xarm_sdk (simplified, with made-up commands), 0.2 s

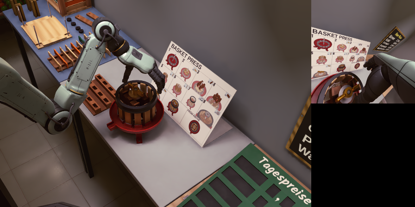R 547 178 257, 0 1 -100, 91 -42 0, 115, tips 19 -13 147, 27 125 149, 5 125 150, -16 126 145. Base. Camera 371 -740 1103, 17 68 -72, 97 -23 0
arm.set_servo_cartesian([547.4, 178.5, 257.1, -179.7, -0.3, 65.3])
arm.set_gripper_position(850)
arm.move_thumb(19.2, -13.2, 147.4)
arm.move_index(27.0, 125.2, 149.1)
arm.move_middle(5.2, 125.4, 150.1)
arm.move_ring(-16.4, 126.4, 145.3)
base.move(0.0, 0.0, 0.0)

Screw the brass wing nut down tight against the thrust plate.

finish()
